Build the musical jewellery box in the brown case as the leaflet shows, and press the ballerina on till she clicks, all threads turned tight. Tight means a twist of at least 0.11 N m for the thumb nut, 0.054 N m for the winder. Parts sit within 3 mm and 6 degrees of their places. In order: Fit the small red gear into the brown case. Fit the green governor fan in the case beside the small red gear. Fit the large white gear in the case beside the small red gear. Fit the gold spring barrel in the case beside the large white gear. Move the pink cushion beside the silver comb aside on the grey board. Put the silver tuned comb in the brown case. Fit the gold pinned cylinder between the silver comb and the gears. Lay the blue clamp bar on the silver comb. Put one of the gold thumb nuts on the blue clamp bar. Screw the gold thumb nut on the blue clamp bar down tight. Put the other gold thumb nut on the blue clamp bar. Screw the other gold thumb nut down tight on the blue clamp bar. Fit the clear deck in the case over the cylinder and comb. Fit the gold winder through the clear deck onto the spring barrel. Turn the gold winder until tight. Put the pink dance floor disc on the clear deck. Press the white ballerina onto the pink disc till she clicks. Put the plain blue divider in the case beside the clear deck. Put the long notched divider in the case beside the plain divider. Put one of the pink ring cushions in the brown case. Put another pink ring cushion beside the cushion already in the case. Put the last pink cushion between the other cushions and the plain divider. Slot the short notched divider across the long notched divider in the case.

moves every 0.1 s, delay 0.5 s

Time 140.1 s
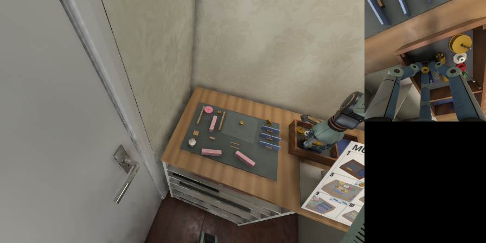C555 R638657331500600499590500543017t500484648i514508647m486508647e595542277

R500502500500494500500t500506500i495498500m504497500
R500501500500523500500t500501499i494497499m505497499
R500501500500545500500t500502499i498499499m502499499
R500501500500556500500t500506497i494497497m505496497
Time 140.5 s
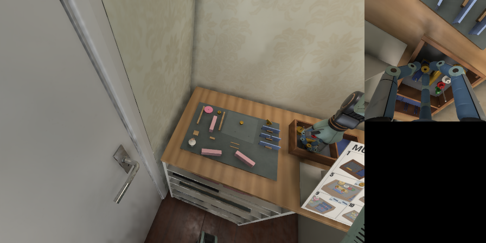C555 R639657331500600500523500597023t500480647i517509646m483511646e595542277

R500501500500559500500t500509496i490496495m509494495
R500500500500560500500t500511495i487494493m511492493
R500500501500559500500m511493494
R501500501500559500500
